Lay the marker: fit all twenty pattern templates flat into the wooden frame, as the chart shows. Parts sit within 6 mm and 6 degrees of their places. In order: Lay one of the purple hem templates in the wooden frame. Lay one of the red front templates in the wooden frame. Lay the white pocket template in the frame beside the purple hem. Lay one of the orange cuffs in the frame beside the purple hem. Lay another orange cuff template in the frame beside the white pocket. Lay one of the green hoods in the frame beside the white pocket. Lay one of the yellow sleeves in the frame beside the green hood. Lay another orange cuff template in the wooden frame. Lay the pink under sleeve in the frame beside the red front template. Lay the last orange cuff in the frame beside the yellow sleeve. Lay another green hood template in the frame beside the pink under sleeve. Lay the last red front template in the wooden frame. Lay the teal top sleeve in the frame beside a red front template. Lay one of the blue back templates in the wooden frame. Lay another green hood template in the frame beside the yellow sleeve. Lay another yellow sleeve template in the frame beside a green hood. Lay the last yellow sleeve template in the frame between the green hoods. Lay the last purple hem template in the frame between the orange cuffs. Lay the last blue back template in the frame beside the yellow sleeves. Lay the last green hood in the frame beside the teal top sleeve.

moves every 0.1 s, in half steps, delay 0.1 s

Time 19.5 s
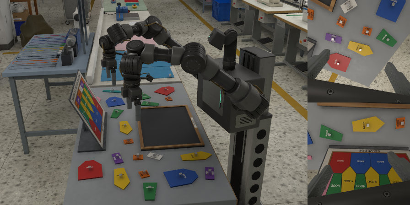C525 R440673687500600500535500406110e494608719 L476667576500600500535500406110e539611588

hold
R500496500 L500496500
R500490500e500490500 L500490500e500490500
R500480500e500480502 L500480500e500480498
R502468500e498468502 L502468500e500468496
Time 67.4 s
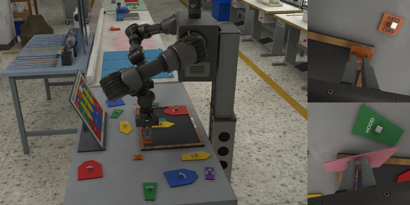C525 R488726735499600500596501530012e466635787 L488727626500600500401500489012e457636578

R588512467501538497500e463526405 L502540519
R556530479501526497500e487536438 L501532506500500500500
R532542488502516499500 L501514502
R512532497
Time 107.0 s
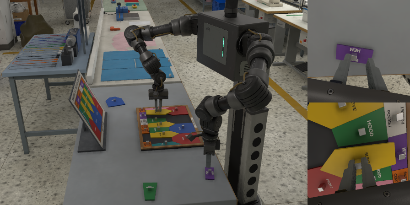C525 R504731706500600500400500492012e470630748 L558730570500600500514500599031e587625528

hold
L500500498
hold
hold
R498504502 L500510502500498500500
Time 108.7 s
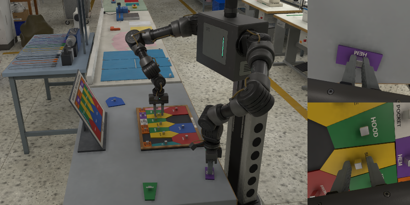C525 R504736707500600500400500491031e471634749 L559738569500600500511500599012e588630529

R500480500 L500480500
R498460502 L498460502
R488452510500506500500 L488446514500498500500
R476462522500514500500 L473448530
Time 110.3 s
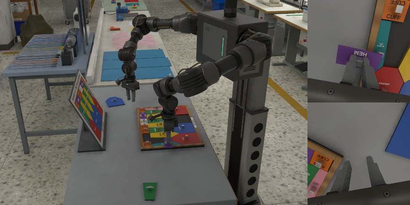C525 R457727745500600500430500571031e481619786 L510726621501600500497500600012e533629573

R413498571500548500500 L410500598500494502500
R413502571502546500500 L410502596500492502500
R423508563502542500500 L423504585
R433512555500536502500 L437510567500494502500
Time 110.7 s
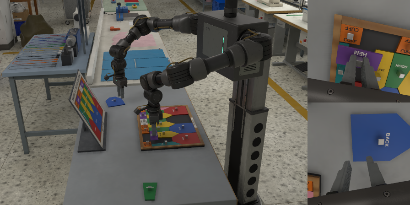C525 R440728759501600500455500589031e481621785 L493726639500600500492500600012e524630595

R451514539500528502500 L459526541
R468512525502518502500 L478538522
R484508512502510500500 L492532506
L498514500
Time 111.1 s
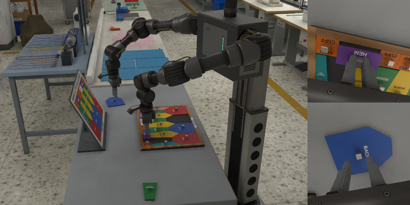C525 R433730765500600500469500595031e479624782 L487732645500600499491501600012e523634606

hold
hold
hold
hold
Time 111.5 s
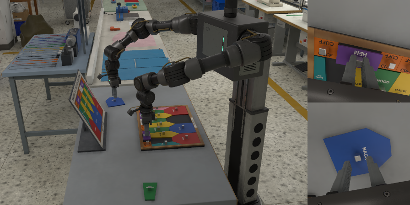C525 R433730765500600500469500595031e479624781 L487732645500600500491500600012e523634606

R500510498500498500500 L500504498
R500520496 L500510498
R500530496 L500514498
R498530498 L500514500
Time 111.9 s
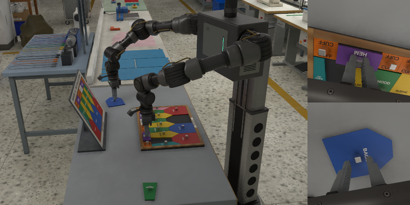C525 R433734764500600500468500595031e479626780 L487734645500600500491500600012e523635606

R500526500 L498512500
R500516500500500502469 L498508500
R502510498
L500500498500500500519
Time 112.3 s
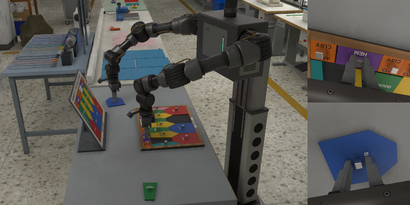C525 R433738764500600500468500595013e479629779 L486736645500600500491500600012e524636607

R500502500
hold
hold
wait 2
R500482500 L500480500
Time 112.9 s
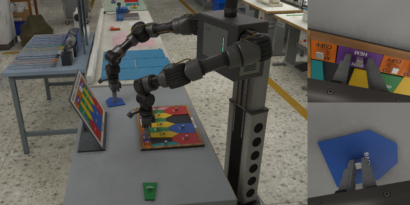C525 R433738764500600500468500595012e479629778 L487736645500600500491500600031e524637607

R502462498500498500500 L500460498
R514444490500494500500e506456528 L500452484
R534444477500488500500e507456532 L503462466
R563456457500478500500e513460536 L505478436
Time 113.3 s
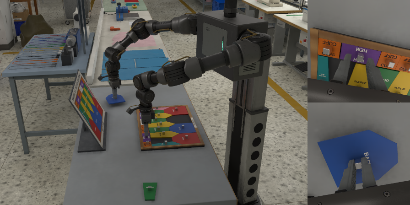C525 R435730763500600500465500593012e480622783 L487728642500600499491501600031e523632602

R585472439500468500500 L503490414502502498500
R603488430500460498500 L506500396
R611496424500458498500 L506500388500504500500
R617500420500456498500 L506500382e525482418
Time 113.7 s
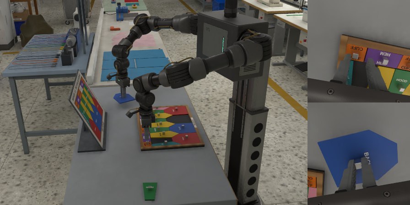C525 R454726750500600500443499582012e483619788 L487727624500600500492500600031e526629587

R619500420500456498500 L506500382500504500500
R617498420498456498500 L506500382
R617500420498454498500 L506500382500504500500
R615500420500456500500e469518437 L506500382
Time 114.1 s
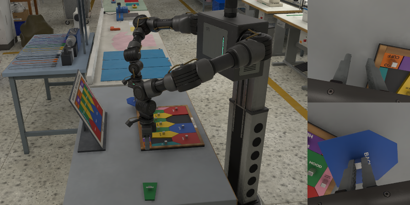C525 R476726735500600500421500562012e480621784 L488727601500600500495500600031e532626573

R617500420500456500500e461518417 L506500382500504500500
R617498420500456500500 L506500382
R617498420500456498500 L506498382500504500500
R617500420500456498500 L506498384
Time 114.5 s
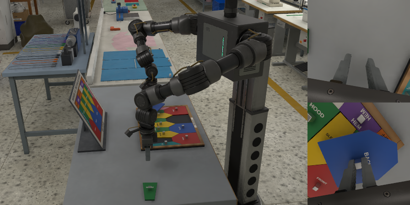C525 R499726719499600500407499536012e473626765 L490727578500600500497500600031e538624562

R615500422500456498500 L506500384
R617500422500456500500 L506500384500502500500
R613500422500456500500e512542296 L506502384500504500500
R599504432500462500500e527536314 L506506396
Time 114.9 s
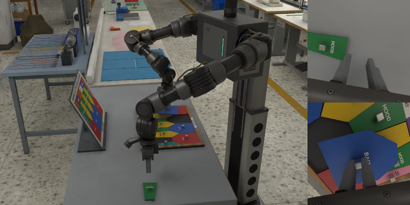C525 R522726704500600500400500506012e471635730 L491727556500600500499500600031e543624557

R579510445500470500500 L506512412
R553528467500482498500 L503514436498502502500
R528540482500490500500 L501512458
R510532496500496500500 L500508480
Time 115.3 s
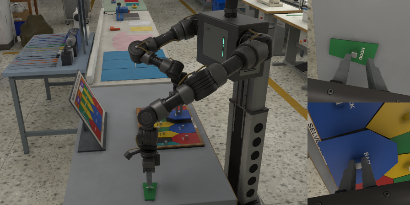C525 R533731696500600500400500492012e477643712 L492730541500600500500500600031e543628558

R502514500
L500500498
hold
hold
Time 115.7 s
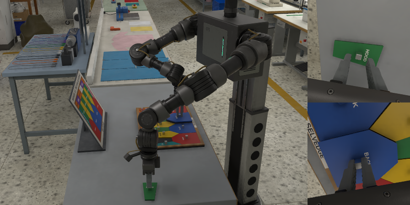C525 R534732696500600500400500491012e478644712 L491730540500600500500500600031e543628558

R500502502 L502512502
R498508502 L502522502
R498512502500498500500 L502532502500500498500
R500512500 L500532500
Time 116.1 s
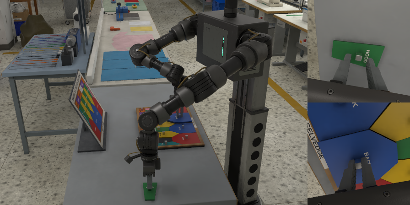C525 R533734696500600500400500490012e478645713 L492734541500600500500500600031e542631560

R502510500 L502528500
R500508500 L502518500
R500504500 L502508498
hold
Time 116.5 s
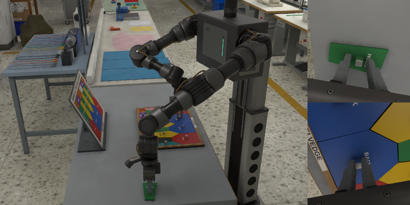C525 R533736696500600500401500490012e478647714 L492738541501600500500500600031e541635563

hold
hold
R500500500500500500519 L500500500500500500469
hold
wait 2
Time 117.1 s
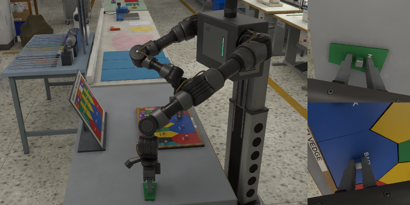C525 R533736696500600500401500490026e478647714 L492738541501600500500500600013e541636563

hold
hold
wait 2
R500478500 L500478500
R498458502 L500458504500498500500
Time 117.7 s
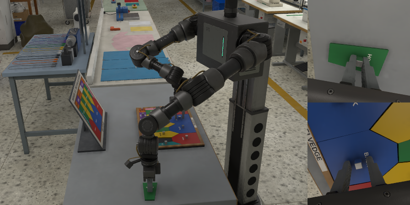C525 R533735696500600500400500490031e478646714 L492737541501600500500500600012e541635562

R490446506 L502444518500490502500
R480446516500500500540e480434496 L507448542502480500500
R462450527500502500540 L513460576502464500500
R445450539500500500540 L514474608500448500500
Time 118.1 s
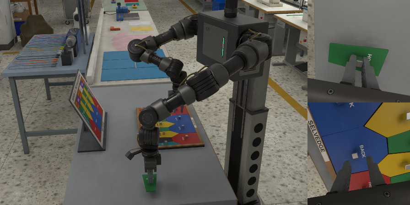C525 R529724698500600500400500490035e474635713 L493727548500600500488500599012e545625554

R433442549500500500540 L518488632500436498500
R427434553500500500527 L518494640500432498500
R423438553 L520500644502430498500
R425452551 L520500644500428500500
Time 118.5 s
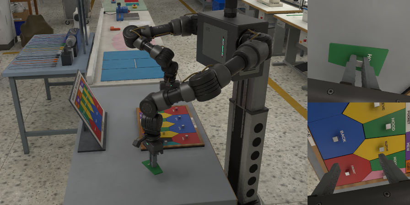C525 R516712708500600500400500490077e468619737 L496726574500600500446500584012e546628554

R425472551 L520500644500428500500
R425490551e520468630 L520500646500428500500e465524551
R423500553e526476620 L519500648502428500500e453508563
R425500551 L519500646502428500500e445492575
